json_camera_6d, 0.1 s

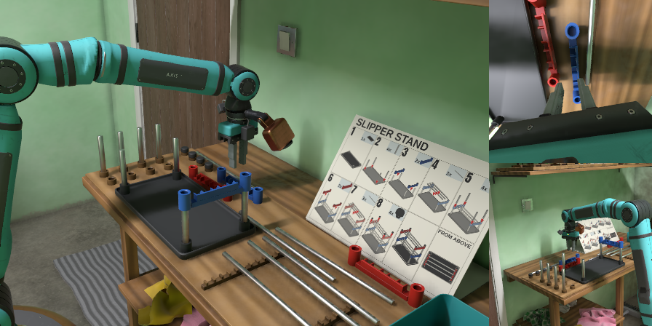R -19 -4 1368, -3 91 41, 68 -28 68, 27. Base. Camera 671, 2 -91 -41
{"arm": {"position": [-0.019, -0.004, 1.368], "rotation": [-0.733, -0.295, 0.613, 0.680, -0.282, 0.677], "gripper": 0.027}, "base": [0.000, 0.000, 0.000]}

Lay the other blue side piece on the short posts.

{"arm": {"position": [-0.015, 0.007, 1.387], "rotation": [-0.658, -0.326, 0.679, 0.753, -0.256, 0.606], "gripper": 0.027}, "base": [0.000, 0.000, 0.000]}
